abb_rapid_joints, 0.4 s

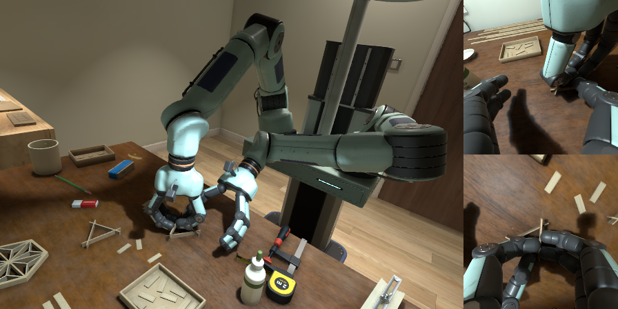R joints -33 61 -34 78 -5 59 49, 684 -87 20, 2 -4 -100, 52 -85 4, 0, tips 0 -12 158, 15 8 160, -15 8 160. L joints 15 76 53 122 70 -109 53, 645 -12 42, 82 2 -57, -4 -100 -9, 120, tips 0 72 177, 15 -71 178, -15 -71 178. Torso joints 406. Camera 1031 317 472, -74 -54 -41, -63 77 12
T_ROB_R: MoveAbsJ [-33.0,61.3,-34.5,78.3,-5.2,58.5,49.3], vmax, fine, tool0;
T_ROB_R: g_MoveTo 0.0;
T_ROB_R: Set_thumb [0.0,-11.6,157.7];
T_ROB_R: Set_index [15.2,8.4,159.6];
T_ROB_R: Set_middle [-15.2,8.4,159.6];
T_ROB_L: MoveAbsJ [14.6,75.9,52.8,121.9,70.2,-109.2,52.6], vmax, fine, tool0;
T_ROB_L: g_MoveTo 119.8;
T_ROB_L: Set_thumb [0.0,71.7,176.8];
T_ROB_L: Set_index [15.2,-70.6,178.1];
T_ROB_L: Set_middle [-15.2,-70.6,178.1];
Set_torso [406.0];

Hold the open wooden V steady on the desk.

T_ROB_R: MoveAbsJ [-32.9,61.7,-34.7,78.2,-5.2,58.0,49.4], vmax, fine, tool0;
T_ROB_R: Set_thumb [0.0,-4.2,153.6];
T_ROB_R: Set_index [15.2,3.2,155.9];
T_ROB_R: Set_middle [-15.2,3.2,155.9];
T_ROB_L: MoveAbsJ [14.6,76.3,52.4,121.4,69.4,-108.7,52.4], vmax, fine, tool0;
T_ROB_L: g_MoveTo 119.9;
T_ROB_L: Set_thumb [0.0,71.4,176.5];
T_ROB_L: Set_index [15.2,-71.0,178.3];
T_ROB_L: Set_middle [-15.2,-71.0,178.3];
